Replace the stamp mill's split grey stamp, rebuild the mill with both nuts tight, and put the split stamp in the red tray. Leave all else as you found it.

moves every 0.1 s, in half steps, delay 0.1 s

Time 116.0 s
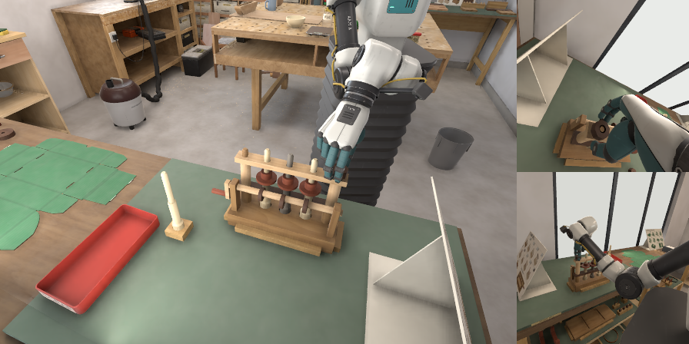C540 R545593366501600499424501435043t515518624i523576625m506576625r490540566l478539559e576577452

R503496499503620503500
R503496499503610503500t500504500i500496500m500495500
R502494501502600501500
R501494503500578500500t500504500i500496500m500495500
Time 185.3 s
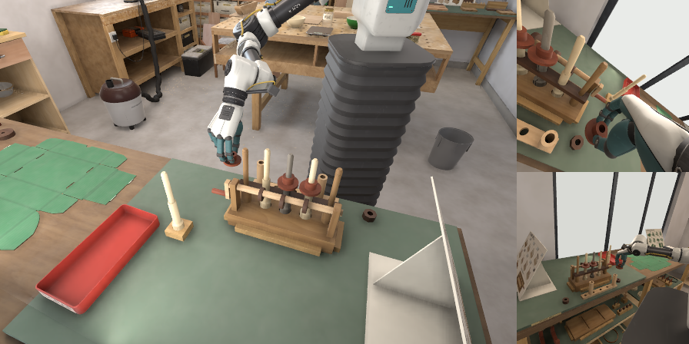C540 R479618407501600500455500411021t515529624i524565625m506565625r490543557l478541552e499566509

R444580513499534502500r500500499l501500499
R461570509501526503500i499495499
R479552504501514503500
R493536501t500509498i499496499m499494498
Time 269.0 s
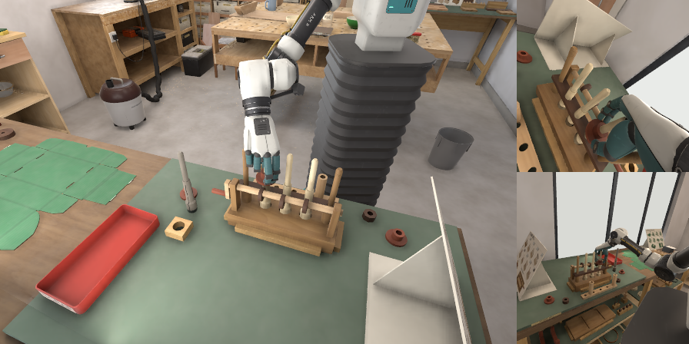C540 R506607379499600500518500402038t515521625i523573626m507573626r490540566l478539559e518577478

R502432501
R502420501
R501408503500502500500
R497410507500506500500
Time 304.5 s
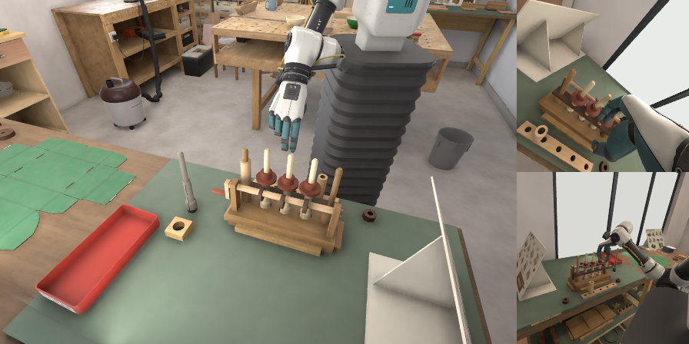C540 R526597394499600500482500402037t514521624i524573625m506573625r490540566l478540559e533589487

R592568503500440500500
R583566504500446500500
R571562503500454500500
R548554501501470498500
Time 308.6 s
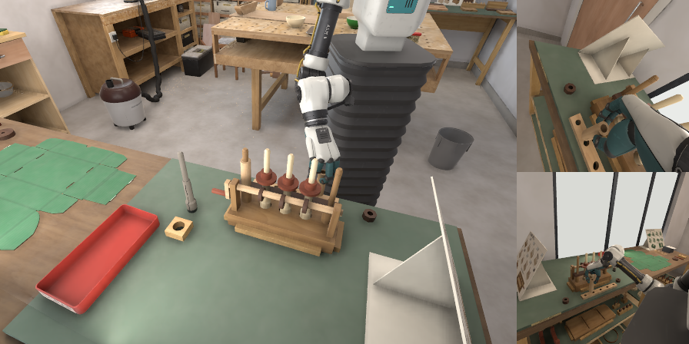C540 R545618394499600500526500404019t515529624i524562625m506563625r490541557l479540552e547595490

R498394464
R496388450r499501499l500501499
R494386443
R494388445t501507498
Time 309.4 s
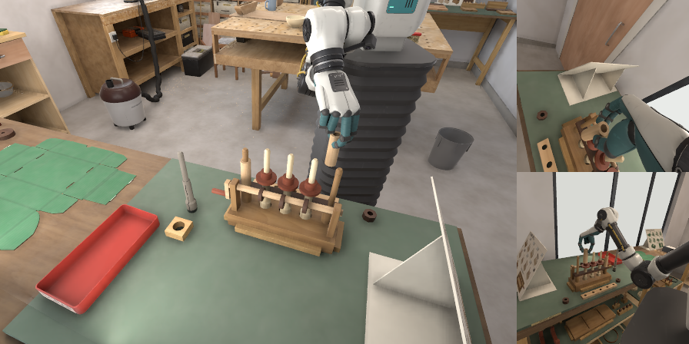C540 R543576375500600500526501404019t515529624i524562625m506563625r489542556l478542551e546577455

R512460453i499495499l501500500
R512488464t501510498r500501500
R509510480
R505516493t501509498i499496499
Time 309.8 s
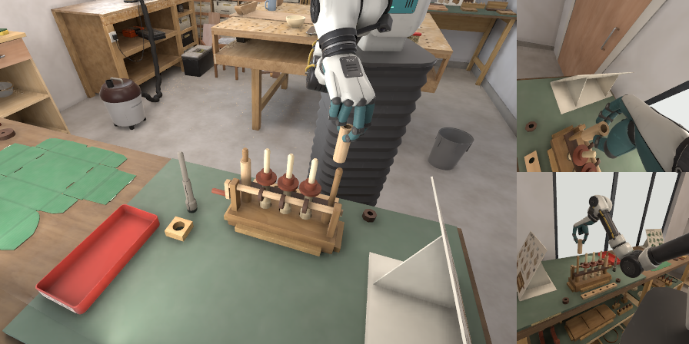C540 R544570366500600501527501404019t515529624i524562625m506563625r489543556l478542551e550572448

Rt500507499m500497499
Rt500505499i499497499r500500501l500499500
Rt500504499i500498499m500498499r500499502l501499501
Rt500503499r500499503l501498502
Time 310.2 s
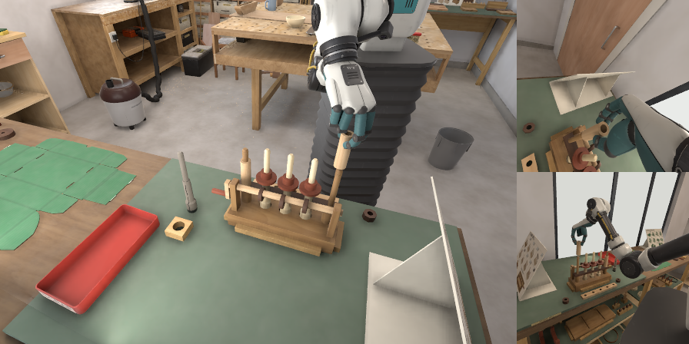C540 R545573365500600500526500404019t515528625i523562625m506563625r490543557l478542551e551573448

Ri500499500m500499500r500499503l501499503
Rt501504499r500499503l500499503
Rt501508498i499497499m500497499r500499501l500500501
Rr500500499l500500499
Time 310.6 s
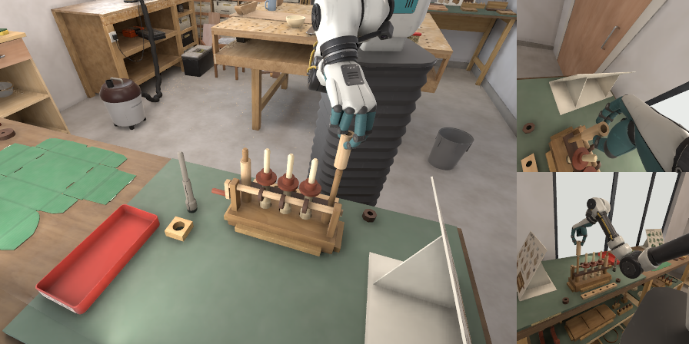C540 R545573365500600500526500404020t515528624i524563626m506564626r490542560l478540555e551573448

Rt500506499m500496498
Rt500507498i500496499m500496498r500501498
Rt501509498i499495499m500495498r500501498l500501499
Rt501510498r500501498l500501498
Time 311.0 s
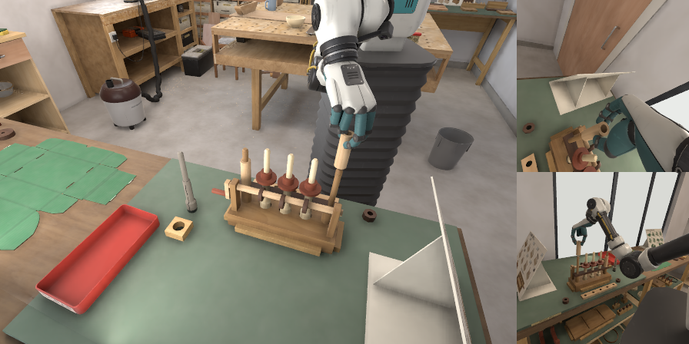C540 R545573365500600500526500404019t515529624i524562625m506563625r490542558l478541553e551573448

Ri499495499r500501498
hold
Rt501508498i500496499m500496499
Rt500506498i500497499m500497499
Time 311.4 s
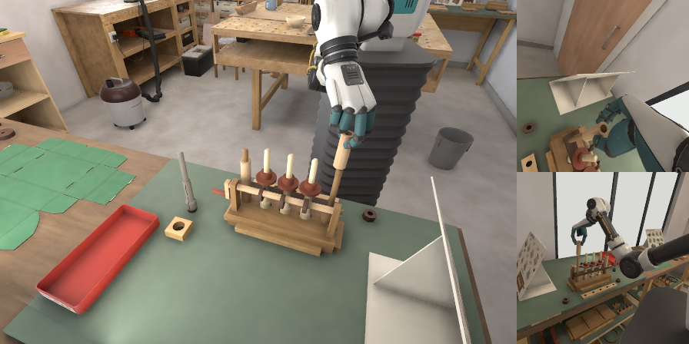C540 R545573365500600500526500404019t515529624i524562625m506563625r490543557l478541551e551573448

Rt500504499i500498499r500499501l501500501
Rt500503499m500498499r500499502l501499502
Rr500499503l501499503
R507502505498498499500t501506499m500497499
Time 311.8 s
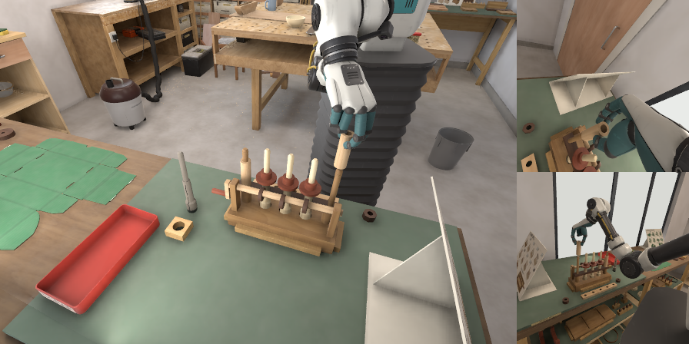C540 R545573365500600500526500404020t515528624i524562625m506563625r490542558l479541553e551573448

R508508506496498498500t501509498i499497499m500496499l500500501
R507514505t501511498i499496499m500495499r500500498l500501499
R505516504t501510498l500501498
R504510502t501509498r500501497
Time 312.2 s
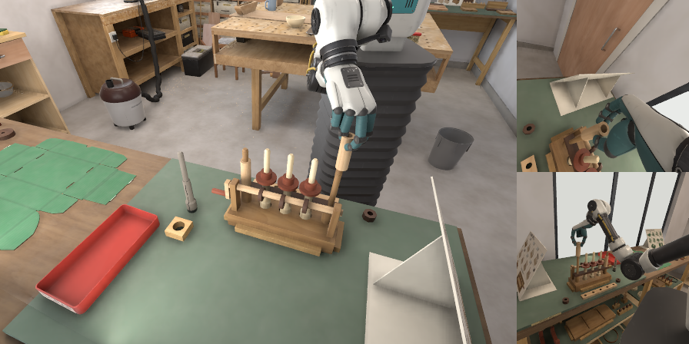C540 R545575366500600499527499404019t515529624i524562625m507563626r490542559l478541554e551575451

Rt500506498i499496499m499496498
R502504501t500505499i499497500m499497499r500501500
Rt500504499i500498500m500498499r500499502l501500501
Rt500506499m500497499l501499502
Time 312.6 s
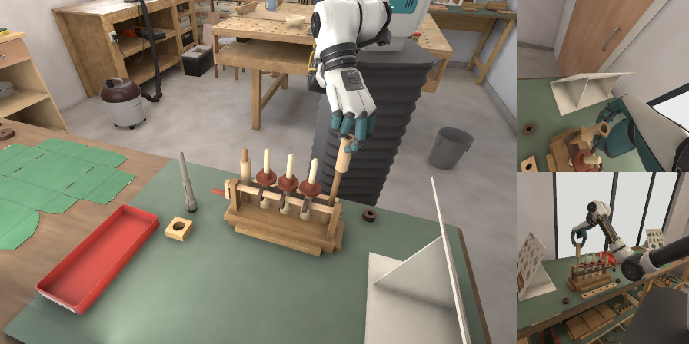C540 R546575366500600498527498404019t515529624i523562625m506563625r490543557l478541552e551575451

Rt500505499m500497499
Rt500504499m500498499r500500501
Rt500503499i499499499r500500502l500500501
Rr500499502l500500502
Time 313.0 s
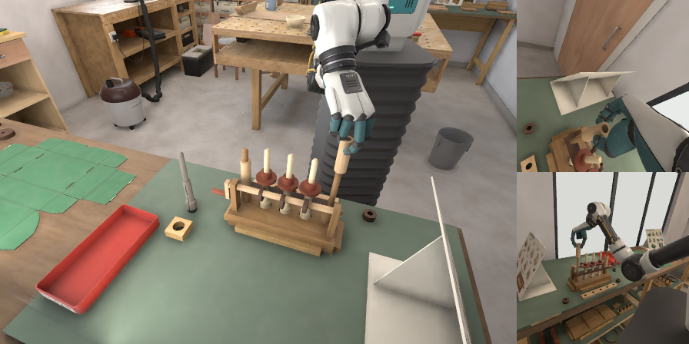C540 R545576366500600499527499404019t515529624i524562626m506563625r490542559l479540554e551575451

R502492501t500502500r500499503
R501482498502500501500t500506499i500498500m500497499
R501478498t501511497i500496499m500495498r500501499l500500499
R503482499t501512497r500500497l500500498
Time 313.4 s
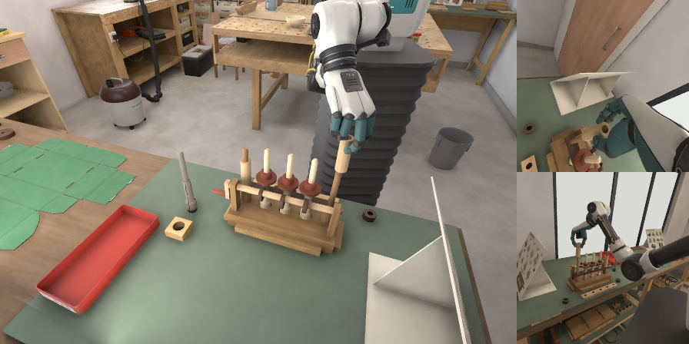C540 R545575365500600499527499404019t515528624i523562625m506563625r490541562l479540556e551573449

Rt501509498m500495499r500500497
Rt500507498i499497499m500496499r500500497l500501498
Rt500506499l500501498
Rt500505499i499498500r499501498
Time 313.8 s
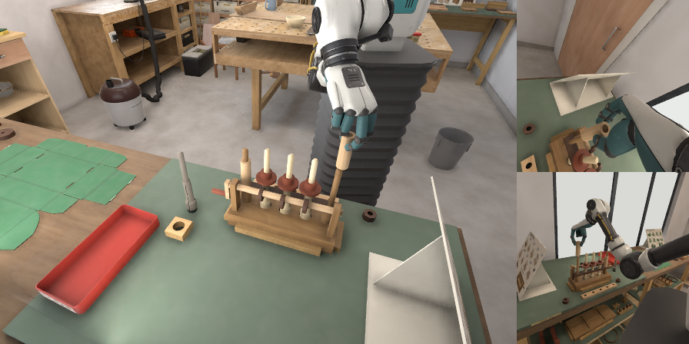C540 R545573365500600500527500404018t515529624i524561625m507563626r490541559l478541553e551573449

Rm500497499r499501500l501500500
Rt500504499i500499500r500500501l501499501
Rt500503499m500498499r500500502l501499502
Rr500499503l500499503
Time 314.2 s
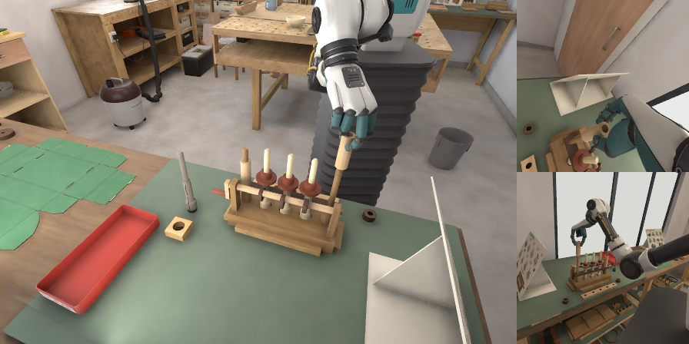C540 R545573365500600500527500404019t515528624i524562626m507563626r490541559l479540553e551573449

Rt500502500i500500499
R503498503t500503500r500499503l500500502
R501506503t500505499i500499500m500497499r500500501
R502514501497502501500t500507498i500498500l501500500
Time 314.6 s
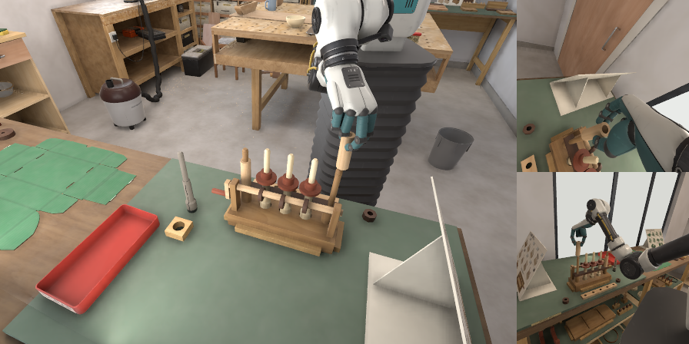C540 R545574365500600500527500404020t515528625i524562625m507563625r490540562l478540556e551573449

R502518501m499496499r500501498l501500498
R504518502t500505499m499497499
R503510503t500504499l500500499
hold
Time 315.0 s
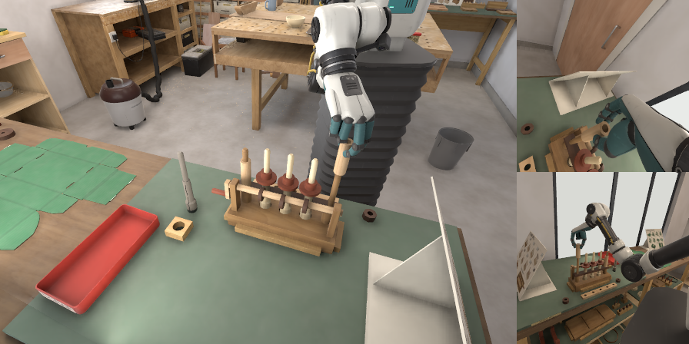C540 R545578365500600499526499404019t515529624i524562625m506563626r490541560l479540554e551575451

hold
hold
hold
R502514501
R502532501
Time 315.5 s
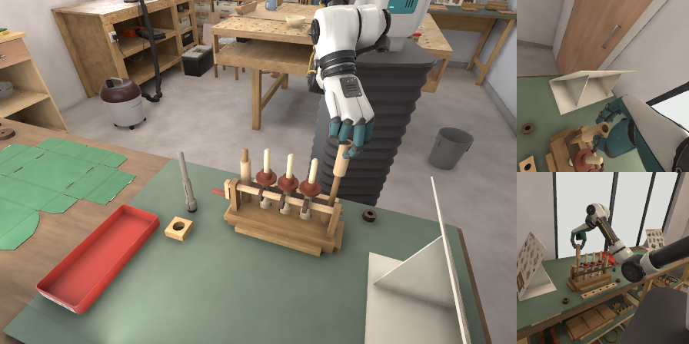C540 R545579365500600498526499404019t515529624i524562625m506563625r490541560l479540555e551576452

R503552503
R503560503
R503564503
R502564501
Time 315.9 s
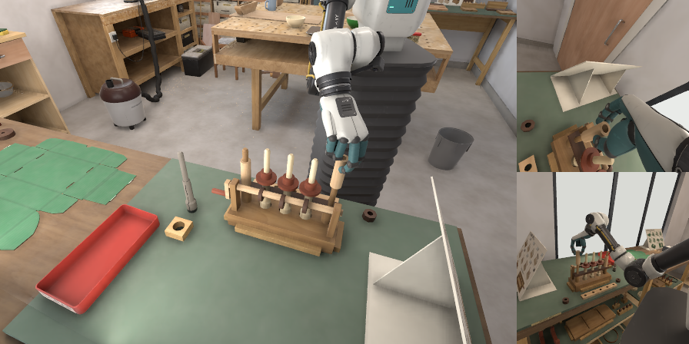C540 R545591365500600499526499404019t515529624i524562625m506563625r490541560l479540555e552580457

R502560501
R502554501
R502540501t500506499
R504526502t500505499
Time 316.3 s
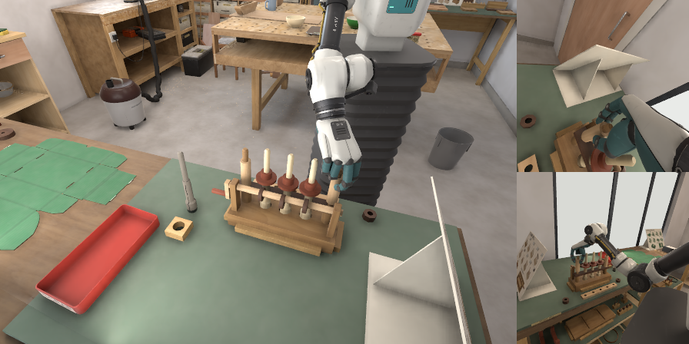C540 R545602365500600499526499404019t515528624i524561625m506563625r490541560l479540555e552583460

R504512502t500502500i500499500m500499500
Rt500499500i500501500m500501500
R501498503t500497500i500504500m500504500
Rt500495500i500506500m500506500
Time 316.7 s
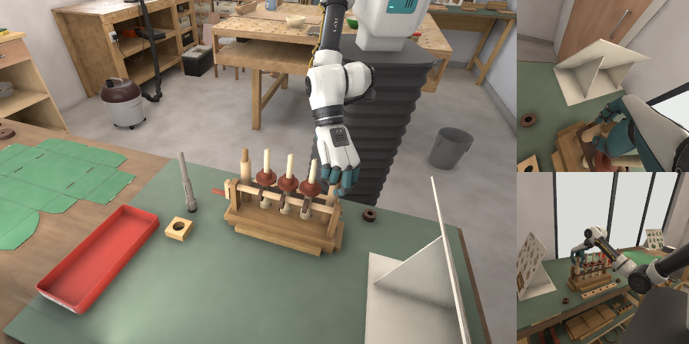C540 R546604365500600499526499404022t515526624i524562625m506564625r490541560l479540555e553584461

Rt500492500i500510500m500509500r500500502l500500502
Rt500495500i500508500r500498503l500500503
Rt500498500r500498503
Rr500499503
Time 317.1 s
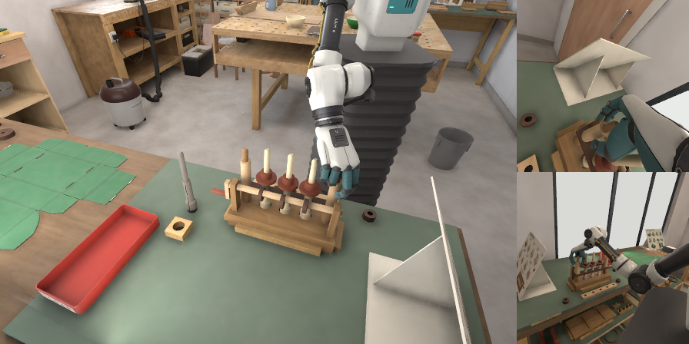C540 R545604365500600499526499404037t515521624i524572625m506573625r490539564l478540557e553584461

Ri500501500l500500502
hold
Rr500501502
Rl501499501
Rr500500501
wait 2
R502478501
R502458501
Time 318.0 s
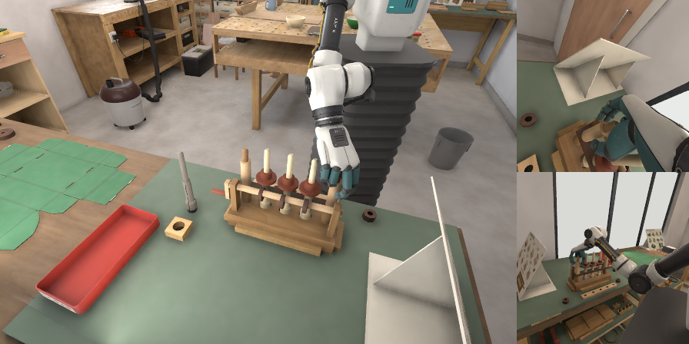C540 R545604365500600499526499404037t515521624i524573625m506573625r490540566l479539560e553583461

R502434501
R503424503
R501414507
R498422519t500497500i500503500m500504500
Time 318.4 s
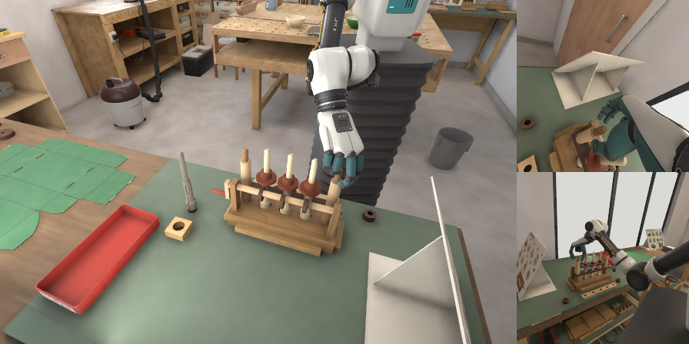C540 R545592365500600498526499404037t515521624i524573625m506573625r490540566l479539560e552580456

R492464549
R483512580t500497500i500503500
R475546598502506501500
R470556598500514500500
